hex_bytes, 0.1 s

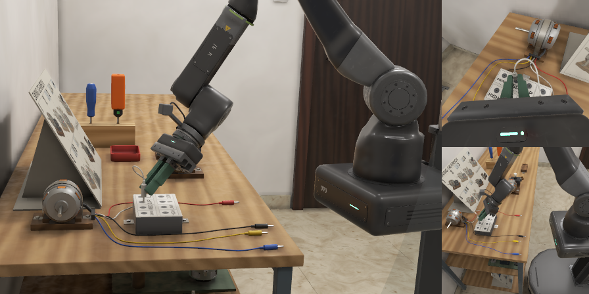R -135 402 1300, -57 70 -43, -61 0 79, 10. Camera 484, 1 23 97, 100 -4 0

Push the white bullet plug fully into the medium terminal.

800800800800800800FF8
